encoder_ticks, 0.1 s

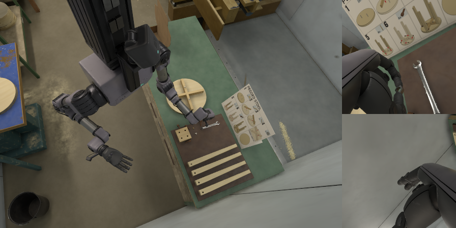R joints -50 15 135 0 25 -172, 310 -285 1374, 54 17 83, 81 18 -56, 96, tips 15 -12 123, 26 105 124, 5 106 125, -16 106 122, -40 102 103. L joints -2 6 82 -29 -74 85, 396 412 969, -1 -4 -100, -20 -98 4, 1, tips 14 -35 107, 22 -56 109, 5 -45 62, -12 -43 56, -28 -40 50. Torso joints 738. Base. Camera 581 -251 2409, -26 31 -92, 68 73 5
1480,2221,3580,2049,2337,88,96,15,-12,123,26,105,124,5,106,125,-16,106,122,-40,102,103,2025,2119,2976,1718,1202,3020,1,14,-35,107,22,-56,109,5,-45,62,-12,-43,56,-28,-40,50,738,0,0,2048

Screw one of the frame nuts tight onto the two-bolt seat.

1480,2222,3581,2050,2337,87,96,15,-12,123,26,105,124,5,106,125,-16,106,122,-40,102,103,2082,2119,2920,1698,1106,3151,0,17,-42,104,21,-48,104,5,-45,62,-12,-43,56,-27,-39,51,738,0,0,2048
